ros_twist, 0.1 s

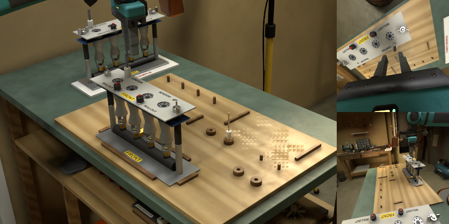R 658 44 1118, 1 0 -100, 3 100 0, 30. Camera 218 -1101 1608, 37 79 -48, 89 -44 -5

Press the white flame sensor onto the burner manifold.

twist: {linear: {x: 0.184, y: -0.153, z: -0.082}, angular: {x: 0.00, y: 0.00, z: 0.00}}
gripper: {position: 0.030}
